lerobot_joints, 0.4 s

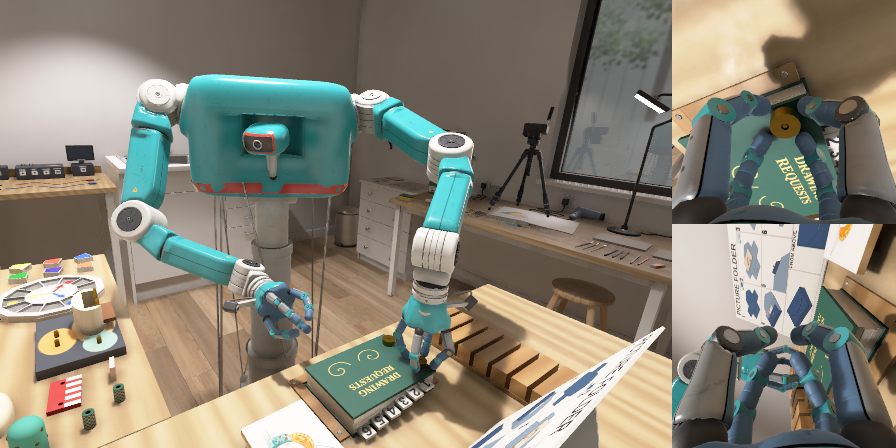R joints 29 12 -68 77 -73 -39 -31, 499 38 109, 88 48 -3, -33 55 -77, 20, tips 0 -17 123, 17 0 123, 0 17 123, -17 0 123. L joints 67 35 -86 57 88 -65 -96, 550 255 54, -1 0 -100, 65 76 0, 35, tips 0 24 123, 24 0 123, 0 -25 124, -24 0 123. Torso joints 557. Base. Camera 1086 -28 477, -94 20 -29, 19 98 5
{"right_j1.pos": 28.6, "right_j2.pos": 12.3, "right_j3.pos": -68.0, "right_j4.pos": 77.0, "right_j5.pos": -72.6, "right_j6.pos": -39.1, "right_j7.pos": -31.4, "right_grip.pos": 16, "right_thumb_x.pos": 0.0, "right_thumb_y.pos": -16.9, "right_thumb_z.pos": 123.3, "right_index_x.pos": 16.7, "right_index_y.pos": 0.0, "right_index_z.pos": 122.9, "right_middle_x.pos": 0.0, "right_middle_y.pos": 16.9, "right_middle_z.pos": 123.3, "right_ring_x.pos": -16.7, "right_ring_y.pos": 0.0, "right_ring_z.pos": 122.8, "left_j1.pos": 67.0, "left_j2.pos": 35.3, "left_j3.pos": -86.3, "left_j4.pos": 56.6, "left_j5.pos": 87.9, "left_j6.pos": -64.7, "left_j7.pos": -95.8, "left_grip.pos": 28, "left_thumb_x.pos": 0.0, "left_thumb_y.pos": 24.2, "left_thumb_z.pos": 122.9, "left_index_x.pos": 24.0, "left_index_y.pos": 0.0, "left_index_z.pos": 122.8, "left_middle_x.pos": 0.0, "left_middle_y.pos": -24.6, "left_middle_z.pos": 123.5, "left_ring_x.pos": -23.6, "left_ring_y.pos": 0.0, "left_ring_z.pos": 122.7, "t1.pos": 556.9, "forward.pos": 0.0, "left.pos": 0.0, "turn_left.pos": 0.0}

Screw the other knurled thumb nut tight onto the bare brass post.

{"right_j1.pos": 28.6, "right_j2.pos": 12.2, "right_j3.pos": -68.0, "right_j4.pos": 76.8, "right_j5.pos": -72.8, "right_j6.pos": -39.1, "right_j7.pos": -31.1, "right_grip.pos": 16, "right_thumb_x.pos": 0.0, "right_thumb_y.pos": -17.0, "right_thumb_z.pos": 122.9, "right_index_x.pos": 16.8, "right_index_y.pos": 0.0, "right_index_z.pos": 122.9, "right_middle_x.pos": 0.0, "right_middle_y.pos": 16.5, "right_middle_z.pos": 122.7, "right_ring_x.pos": -16.9, "right_ring_y.pos": 0.0, "right_ring_z.pos": 122.7, "left_j1.pos": 66.8, "left_j2.pos": 35.0, "left_j3.pos": -85.9, "left_j4.pos": 56.2, "left_j5.pos": 87.3, "left_j6.pos": -65.1, "left_j7.pos": -41.9, "left_grip.pos": 28, "left_thumb_x.pos": 0.0, "left_thumb_y.pos": 24.9, "left_thumb_z.pos": 122.8, "left_index_x.pos": 24.2, "left_index_y.pos": 0.0, "left_index_z.pos": 122.7, "left_middle_x.pos": 0.0, "left_middle_y.pos": -24.8, "left_middle_z.pos": 123.5, "left_ring_x.pos": -23.8, "left_ring_y.pos": 0.0, "left_ring_z.pos": 122.6, "t1.pos": 557.7, "forward.pos": 0.0, "left.pos": 0.0, "turn_left.pos": 0.0}
